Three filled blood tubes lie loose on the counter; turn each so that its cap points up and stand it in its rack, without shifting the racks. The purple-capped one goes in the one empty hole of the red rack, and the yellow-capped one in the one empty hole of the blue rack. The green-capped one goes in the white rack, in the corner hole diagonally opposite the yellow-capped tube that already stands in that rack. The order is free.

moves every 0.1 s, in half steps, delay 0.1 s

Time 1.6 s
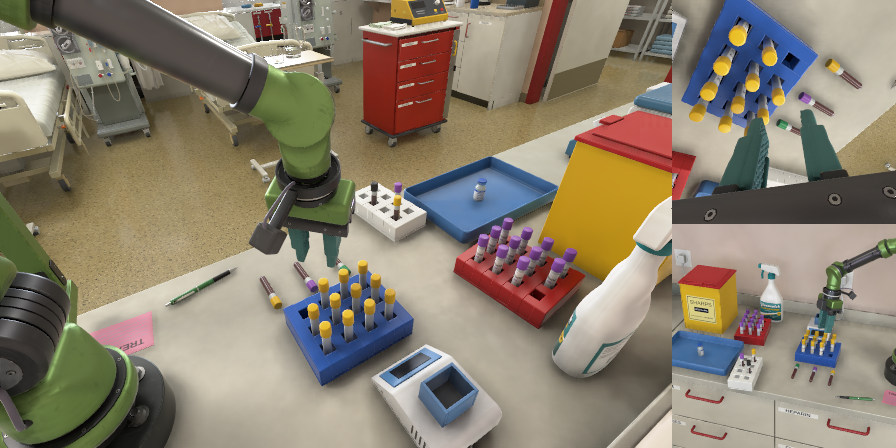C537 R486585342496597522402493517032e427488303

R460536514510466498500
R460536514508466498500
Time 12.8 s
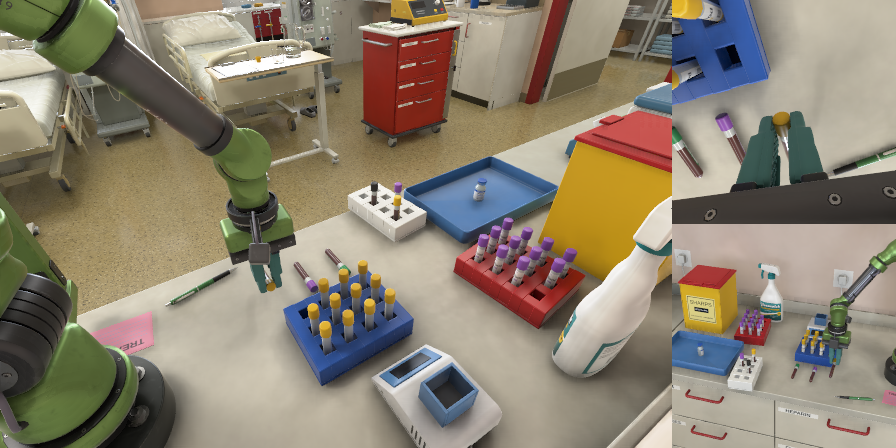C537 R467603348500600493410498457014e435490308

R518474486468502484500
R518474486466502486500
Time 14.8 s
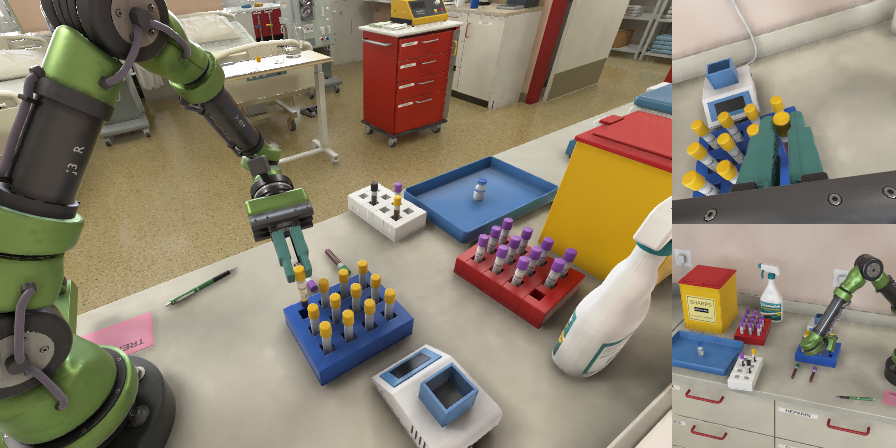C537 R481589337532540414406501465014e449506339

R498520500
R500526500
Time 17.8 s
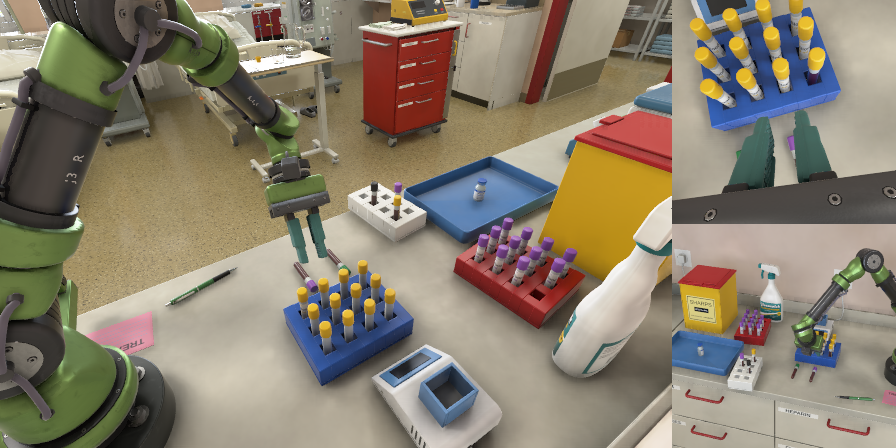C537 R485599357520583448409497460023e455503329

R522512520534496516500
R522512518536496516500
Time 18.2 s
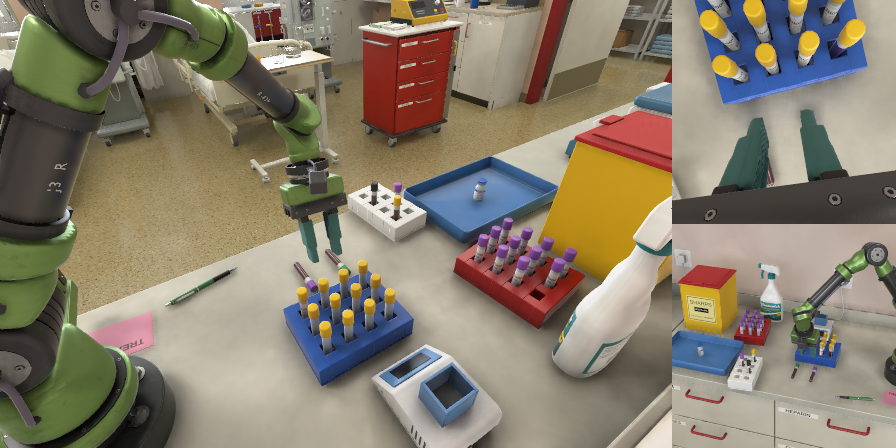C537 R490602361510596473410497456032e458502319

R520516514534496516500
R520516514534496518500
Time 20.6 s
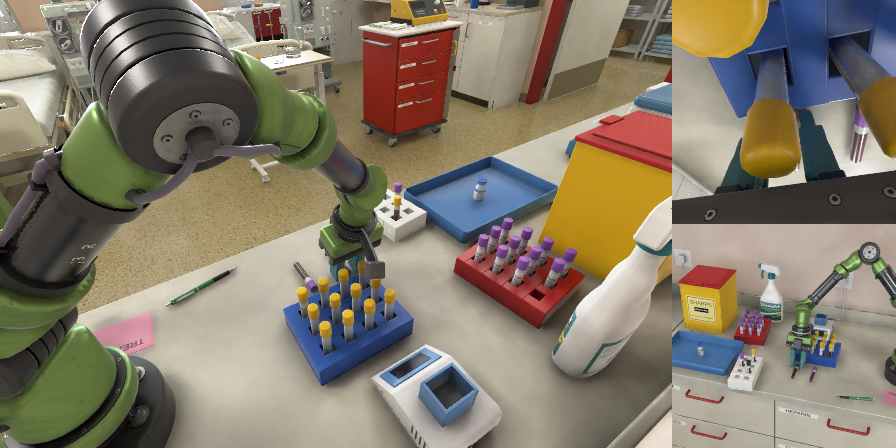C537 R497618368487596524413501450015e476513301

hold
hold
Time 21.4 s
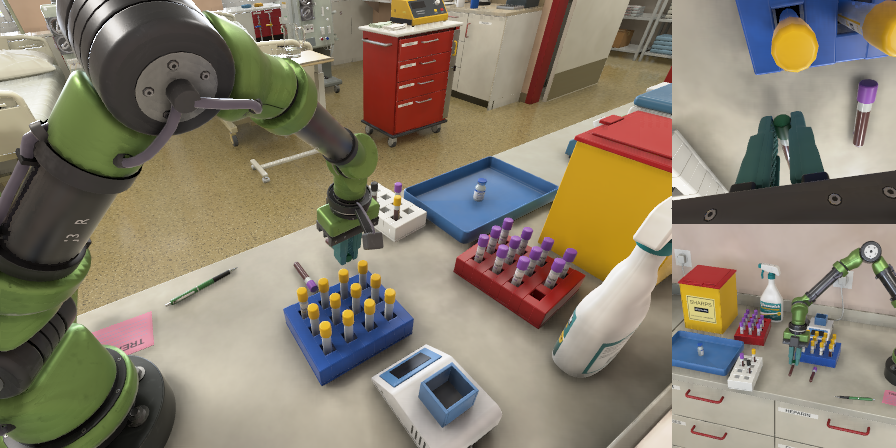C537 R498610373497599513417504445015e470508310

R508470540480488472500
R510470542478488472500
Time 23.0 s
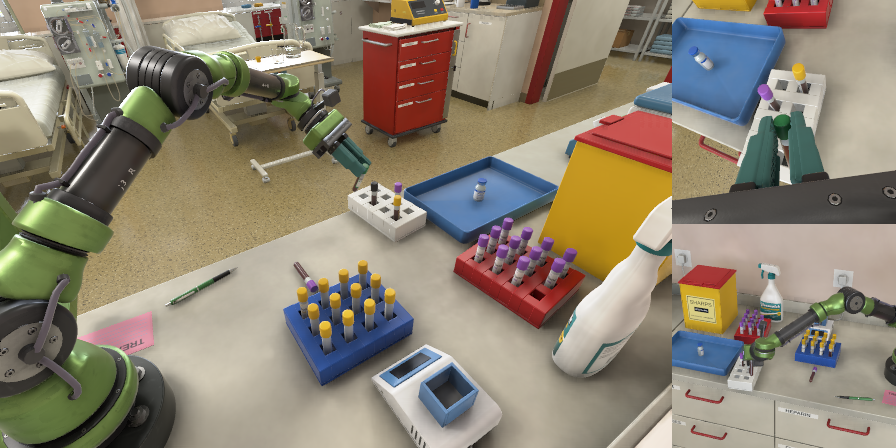C537 R510589415572561467452510413015e446531363

R516490538478488474500
R518494534478486472500
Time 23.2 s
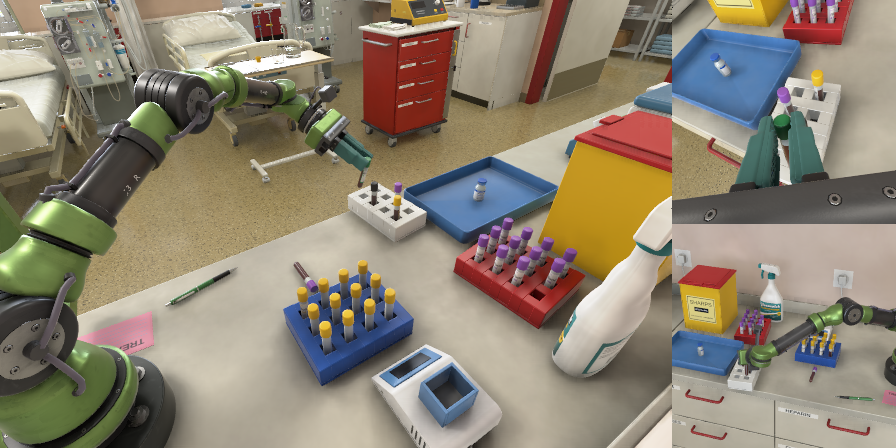C537 R512587419579551466457507410015e443538367

R520498530480486474500
R520504524482490478500
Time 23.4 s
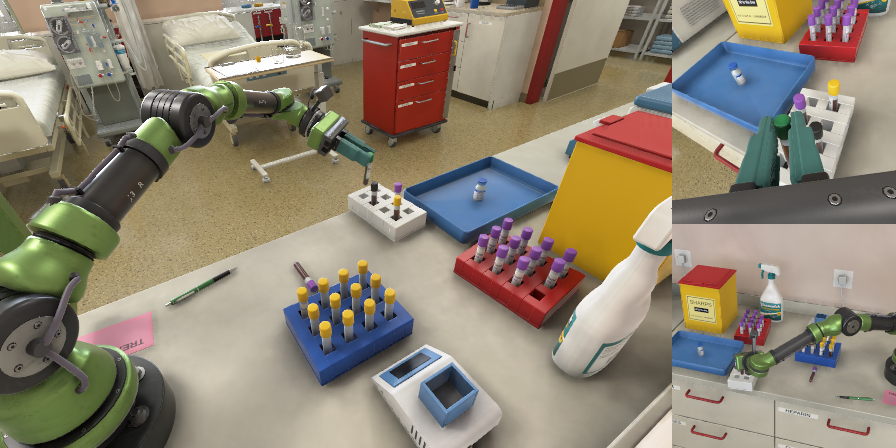C537 R514587423585540467462503407015e441545370

R520510516486492482500
R514508508492494490500
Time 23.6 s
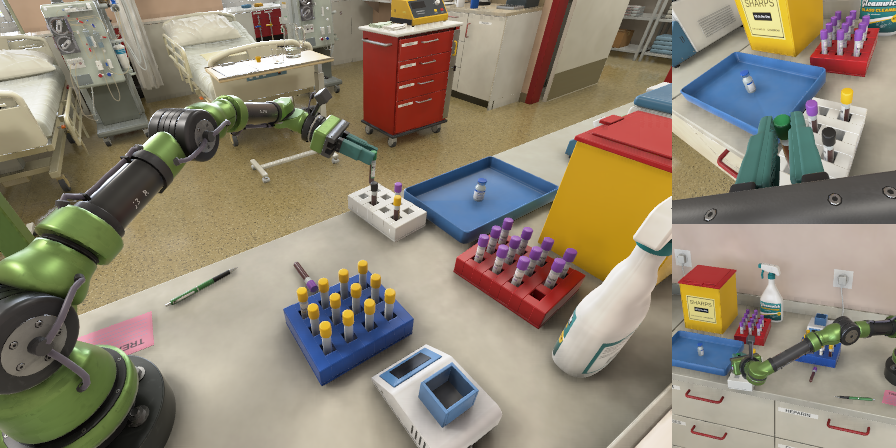C537 R516588424589532467465500406015e441551372

R506502504
R502500502500500500500
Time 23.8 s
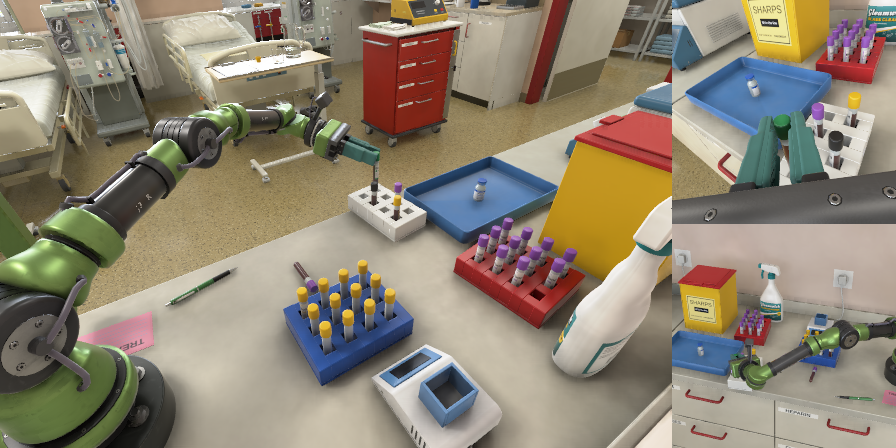C537 R517588425590530468466500406015e441552372

hold
R500500498
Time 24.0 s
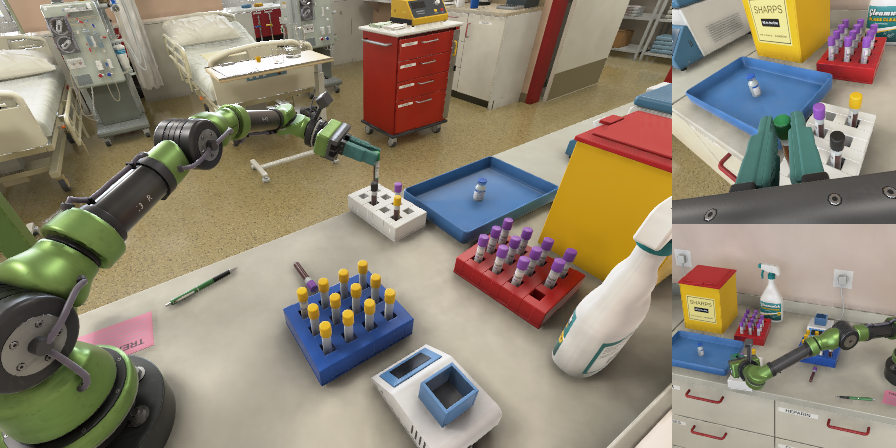C537 R517589425590530467466500406015e441553372

hold
hold
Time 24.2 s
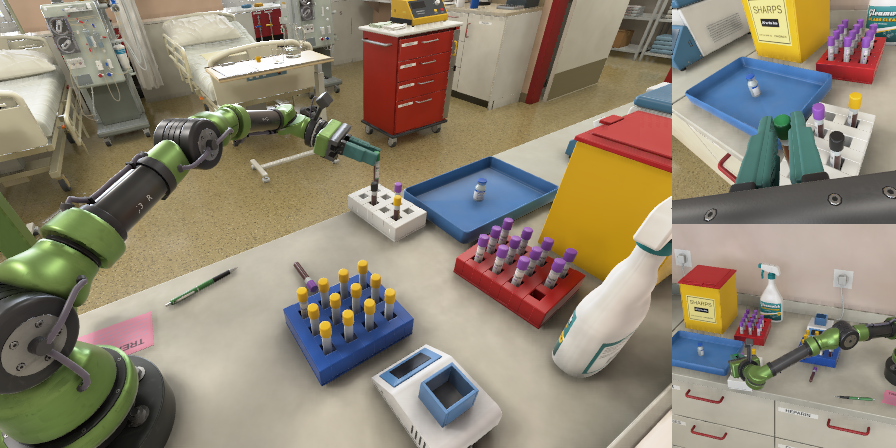C537 R517588425590530468466500406015e441552372

R500510500
R500520500
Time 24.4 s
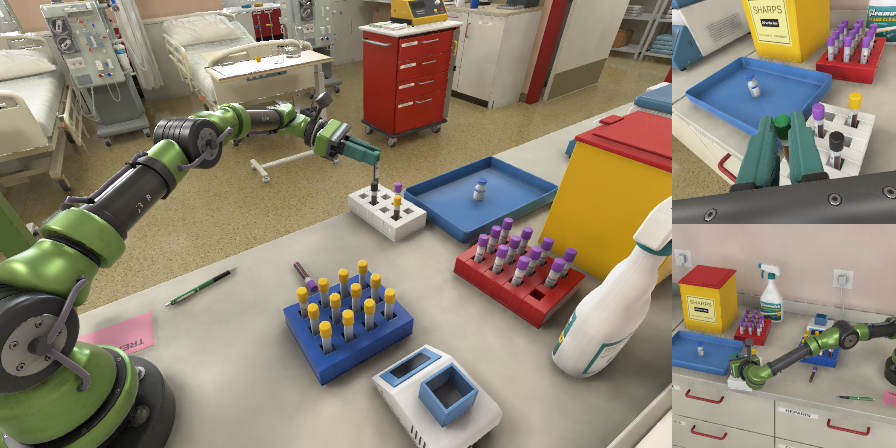C537 R517589425590530468466500406015e441552372

R500528500
R500530500
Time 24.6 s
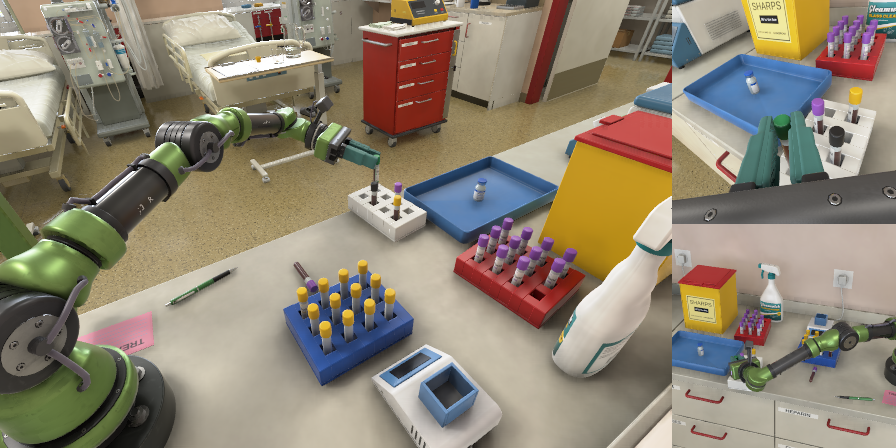C537 R517593425590530467466500406015e441554373

R500532500
R500530500
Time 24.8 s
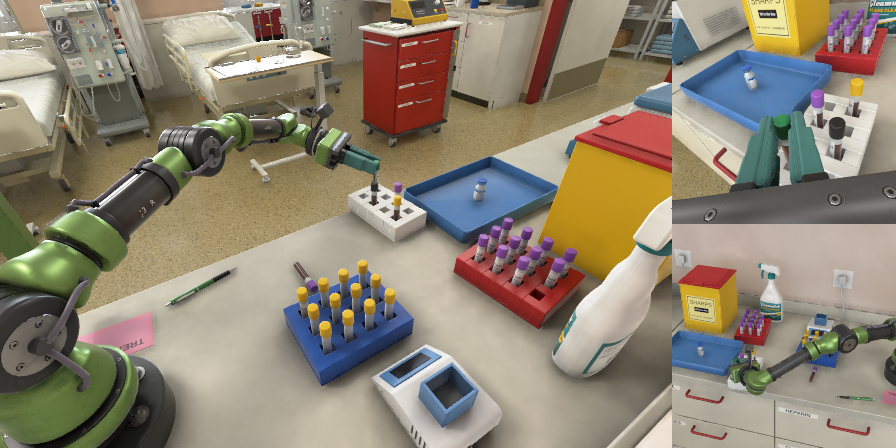C537 R517595425590530467466500406015e441557373

R500526500
R500518502
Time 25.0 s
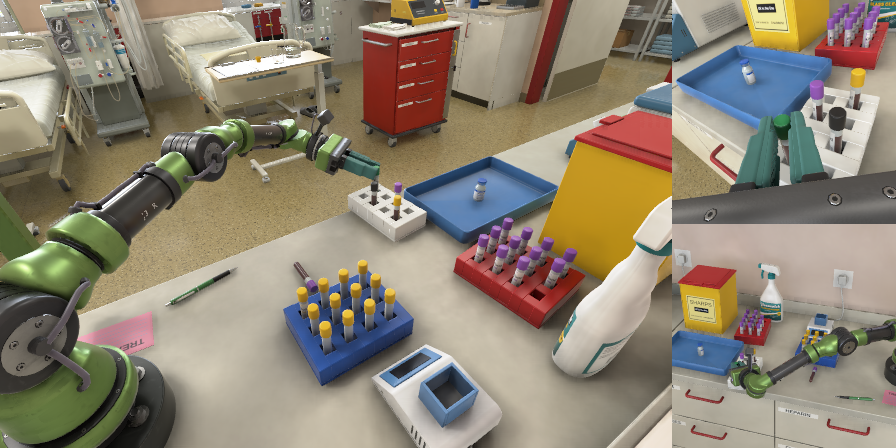C537 R517598425590530467466500406015e441559373

R500510500
hold
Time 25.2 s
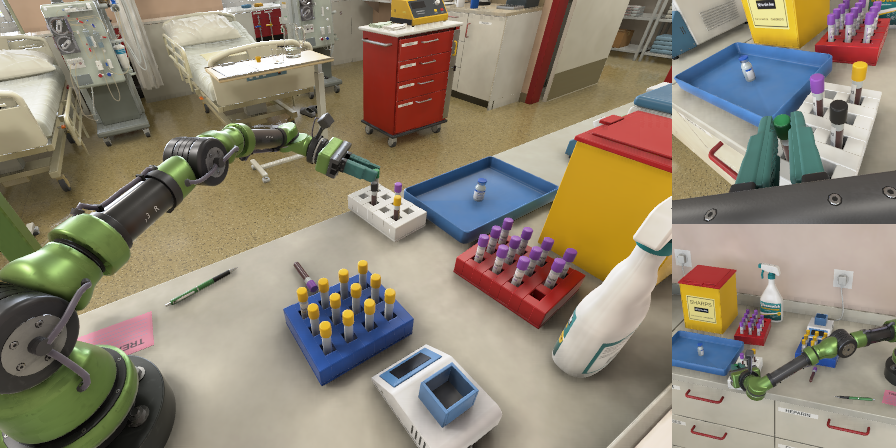C537 R517600425590530467466500406015e441560373

hold
hold
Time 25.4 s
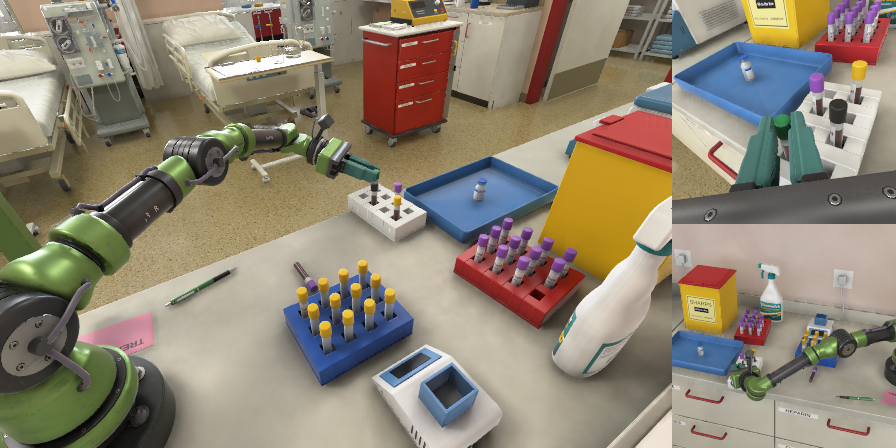C537 R517600425590530468466500406015e441560373

R500500500500500500510
hold
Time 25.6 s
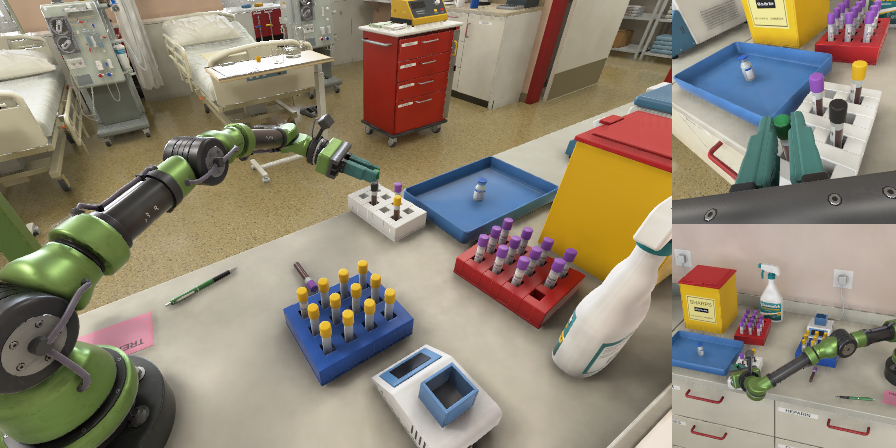C537 R517600425590530468466500406015e441560373

hold
hold
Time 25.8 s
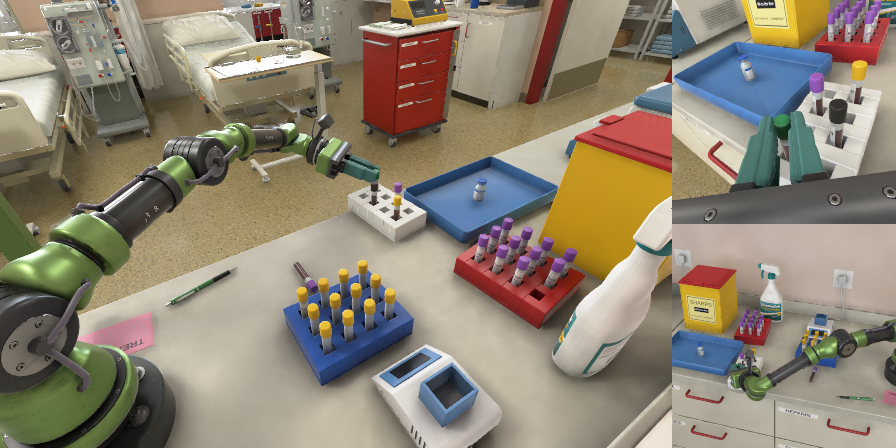C537 R517600425590530468466500406024e441560373

hold
hold
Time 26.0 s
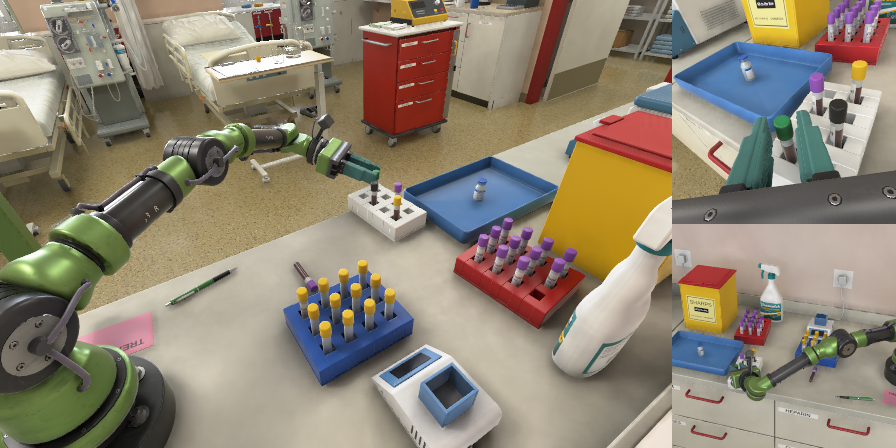C537 R517600425590530468466500406025e441560373

R494490500
R484470500
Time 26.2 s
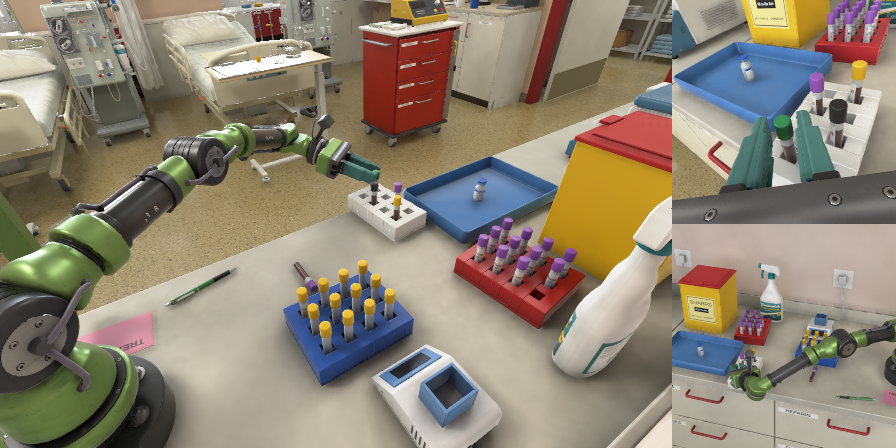C537 R517599425590530467466500406025e441559373

R472452494504502502500e494434492
R462446478510506510500e494402482
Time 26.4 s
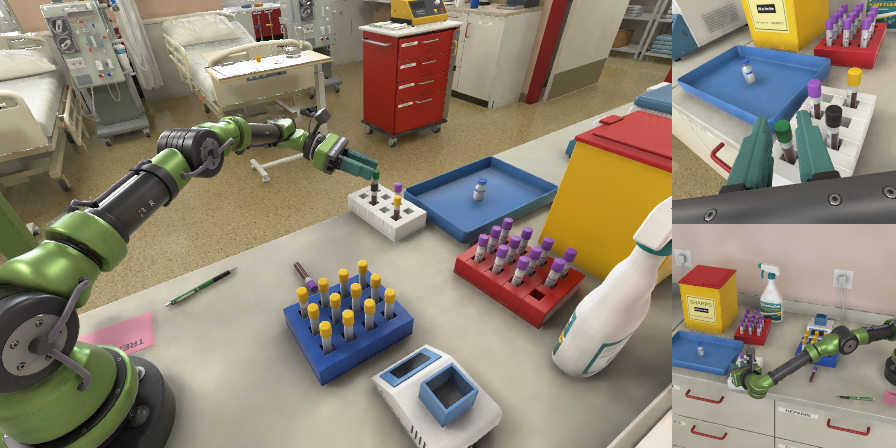C537 R514594424589531467466501406025e440552372

R460452464514508518500e498390470
R464466458518510524500
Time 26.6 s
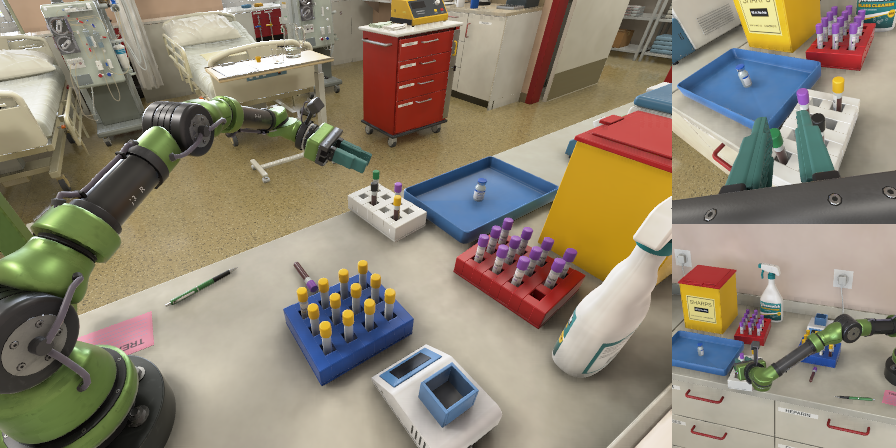C537 R509588421586538467463504407025e440540369

R470482454520512526500
R472490452522514528500
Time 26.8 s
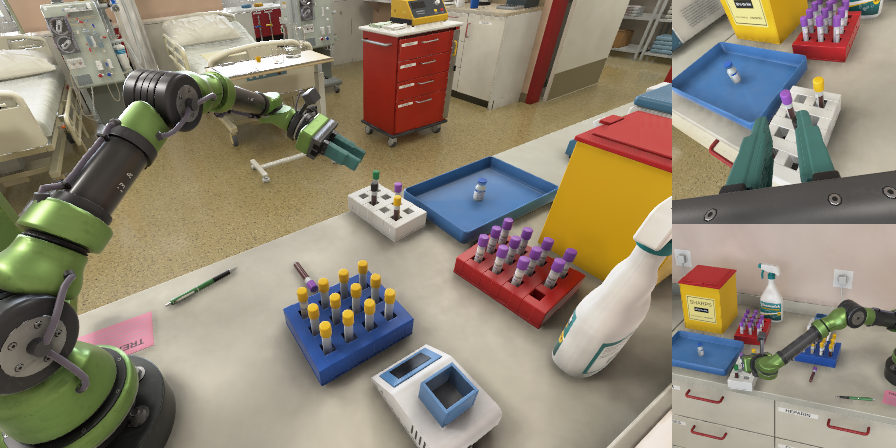C537 R506586416581549467459507409025e441530364

R474496450522514528500
R474498448522512526500
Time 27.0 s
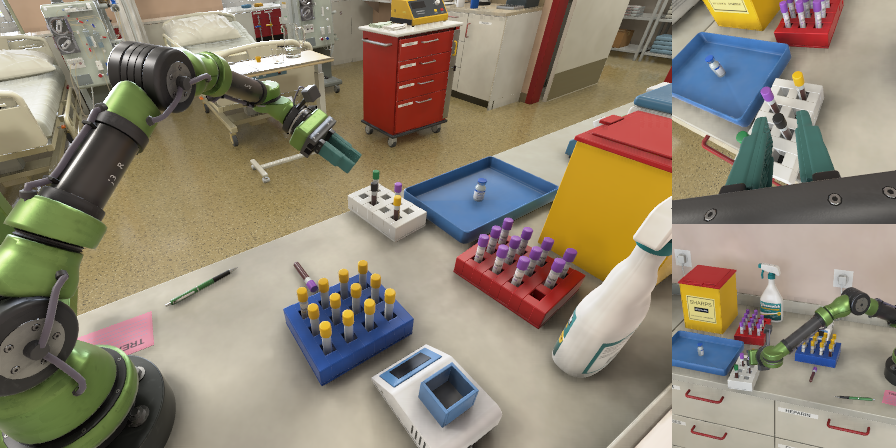C537 R503586410573560468453510412025e443522359

R474502444520512526507
R475506442520512528500
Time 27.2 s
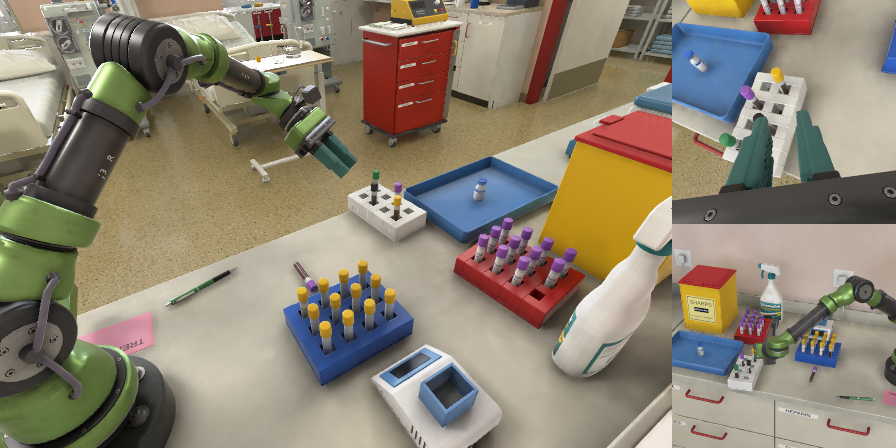C537 R500586404566569470449512415025e445515352

R475510442522512528500
R475512440522514528500
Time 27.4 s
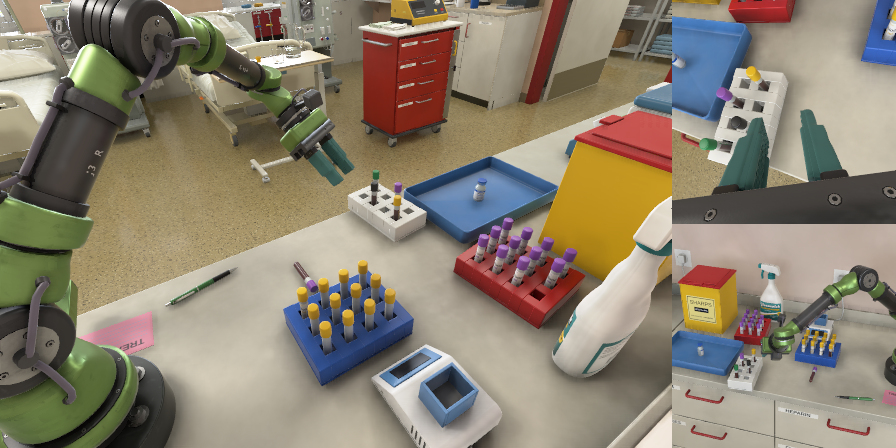C537 R497587398557578474444514418032e447509344

R475514438520514528500
R477518438520512526500
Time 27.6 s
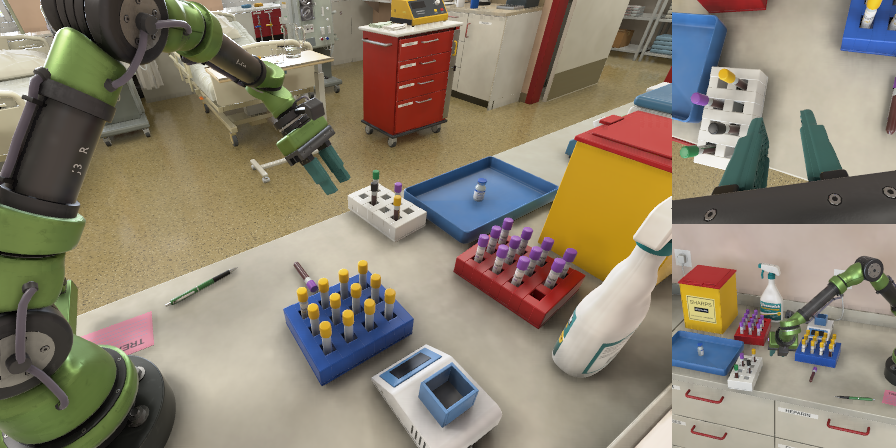C537 R494588391547585478438514423032e449504337

R477520440522512526500
R479522440522512528500
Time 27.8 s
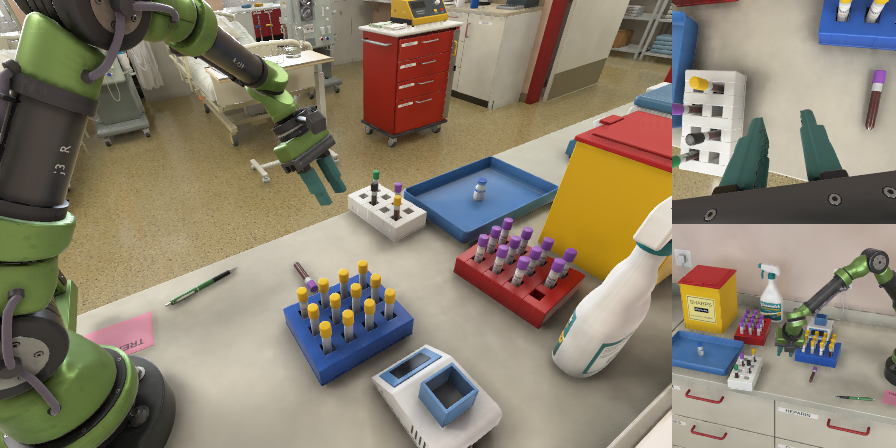C537 R491591383536592485432514428032e449500329

R479522442522512528500
R480524444520512528500
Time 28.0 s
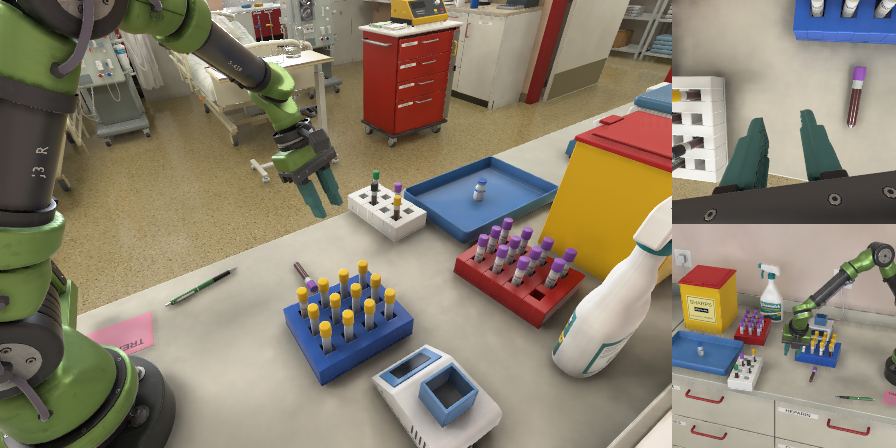C537 R489594377525596492428513432032e449498322

R482526446520512528500
R484526450522512526500
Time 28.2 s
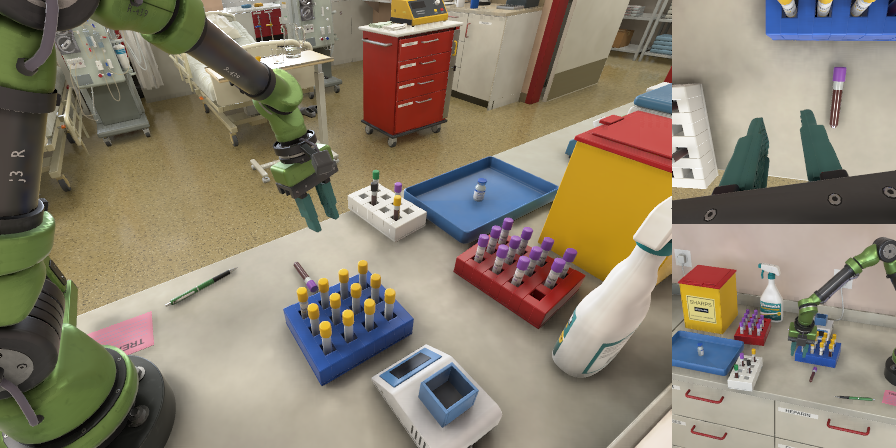C537 R488596372517598497424511435032e448496317

R484528454522512526500
R484528456520510528500e520500452
